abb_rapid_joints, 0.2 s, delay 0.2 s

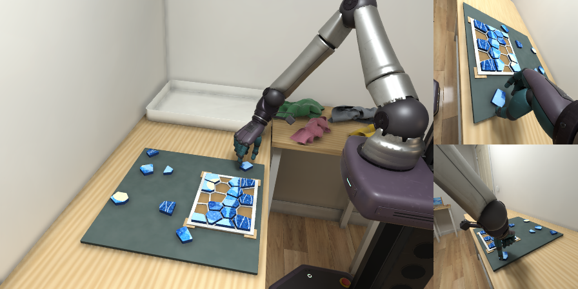R joints 68 54 33 109 25 30 -121, 421 -160 48, 2 2 -100, 61 79 3, 33, tips 15 13 124, 15 80 125, 7 44 74, -10 40 66, -21 39 59. Torso joints 723. Base. Camera 401 736 659, 12 -84 -53, -98 -18 5
MoveAbsJ [67.9,53.9,32.6,108.8,24.7,30.4,-120.6], vmax, fine, tool0;
g_MoveTo 33.5;
Set_thumb [15.1,13.2,124.4];
Set_index [15.1,79.7,125.1];
Set_middle [6.5,43.6,74.0];
Set_ring [-10.0,39.8,65.7];
Set_little [-21.2,39.2,59.4];
Set_torso [723.3];
Set_base [0.0,0.0,0.0];

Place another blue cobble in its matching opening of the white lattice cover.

MoveAbsJ [67.6,56.5,32.4,108.1,24.3,28.9,-121.5], vmax, fine, tool0;
g_MoveTo 33.2;
Set_thumb [15.0,12.6,124.4];
Set_index [15.1,79.5,125.1];
Set_middle [6.5,43.6,74.1];
Set_ring [-10.0,39.9,65.7];
Set_little [-20.8,39.1,59.5];
Set_base [-0.2,-0.2,0.0];
